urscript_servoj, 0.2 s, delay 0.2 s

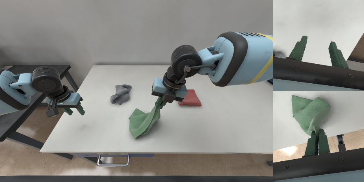R joints 135 36 -104 116 -75 72 86, 430 -99 987, -1 16 -99, -17 -97 -16, 4. L joints 110 63 -87 118 87 -89 55, 439 299 913, 0 -1 -100, 0 100 -1, 51. Torso joints 412. Base. Head 0 46. Camera 192 0 1320, 70 0 -72, 0 -100 0
servoj([2.3612, 0.6257, -1.8111, 2.0245, -1.3008, 1.2637, 1.5045]) # right
rq_move(245) # right
servoj([1.9248, 1.1019, -1.5212, 2.0652, 1.5122, -1.5503, 0.9625]) # left
rq_move(138) # left
set_torso([0.412])
set_base([0.000, 0.000, 0.0000])
set_head([0.0009, 0.7977])

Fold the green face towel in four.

servoj([2.2989, 0.7610, -1.8873, 2.0904, -1.3959, 1.1803, 1.4394]) # right
rq_move(247) # right
set_head([0.0009, 0.7993])
